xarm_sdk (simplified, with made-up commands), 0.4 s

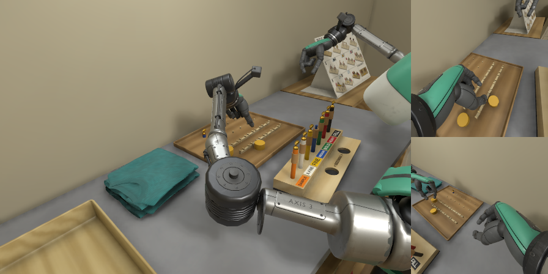R 613 -345 193, -20 54 -82, 94 34 0, 8, tips 15 30 124, 15 64 125, 6 44 74, -10 40 66, -22 39 59. L 619 9 106, -28 -38 -88, -78 62 -2, 14, tips 15 -27 124, 15 -67 126, 7 -44 74, -10 -41 66, -22 -39 59. Base. Camera 117 637 489, 67 -57 -48, -68 -73 -7
right.set_servo_cartesian([613.4, -345.2, 192.8, -179.9, -35.2, 110.1])
right.set_gripper_position(72)
right.move_thumb(14.5, 30.4, 124.4)
right.move_index(15.2, 63.5, 125.4)
right.move_middle(6.3, 43.6, 74.0)
right.move_ring(-10.0, 40.0, 65.7)
right.move_little(-21.5, 38.9, 59.4)
left.set_servo_cartesian([619.1, 9.3, 106.3, -178.6, -27.9, -129.3])
left.set_gripper_position(123)
left.move_thumb(15.3, -26.6, 123.8)
left.move_index(15.4, -67.3, 125.7)
left.move_middle(6.7, -43.6, 73.6)
left.move_ring(-9.8, -40.6, 65.7)
left.move_little(-21.5, -38.8, 59.2)
base.move(0.0, 0.0, 0.0)

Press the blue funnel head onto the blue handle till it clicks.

right.set_servo_cartesian([613.2, -345.3, 193.0, -179.9, -35.2, 110.1])
right.set_gripper_position(70)
right.move_thumb(14.6, 30.8, 124.4)
right.move_index(15.1, 62.9, 125.3)
right.move_middle(6.4, 43.5, 74.0)
right.move_ring(-10.1, 40.0, 65.8)
right.move_little(-21.1, 39.1, 58.9)
left.set_servo_cartesian([685.0, 29.0, 96.1, -179.3, -20.7, -113.6])
left.set_gripper_position(124)
left.move_thumb(15.4, -26.5, 123.8)
left.move_index(15.4, -67.1, 125.7)
left.move_middle(6.6, -43.7, 73.5)
left.move_ring(-9.8, -40.7, 65.6)
left.move_little(-21.1, -39.3, 59.0)
base.move(-0.1, 0.0, 0.0)
